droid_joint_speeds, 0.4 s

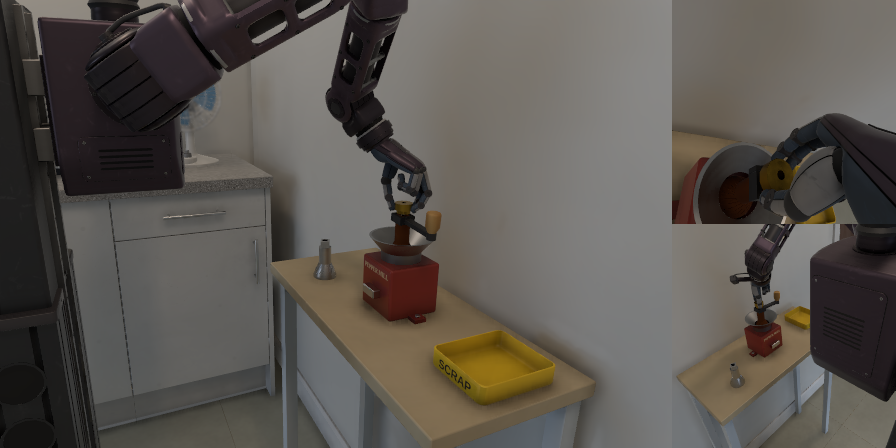R joints 125 18 -139 120 72 -67 135, 477 -99 193, 0 0 -100, 83 -55 0, 24, tips 13 20 104, 21 57 106, 5 57 105, -8 34 50, -18 34 45. Torso joints 702. Base. Camera 42 -771 386, 40 87 -28, 91 -41 1

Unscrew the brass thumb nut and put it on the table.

[-0.38, 1.02, 0.46, 0.11, -0.54, 0.76, -2.38, 0.89, 0.000, 0.005, 0.000, 0.001, -0.003, 0.000, -0.002, -0.003, 0.000, 0.000, 0.002, -0.004, -0.001, 0.002, -0.002, 0.000, 0.000, 0.000, 0.000]
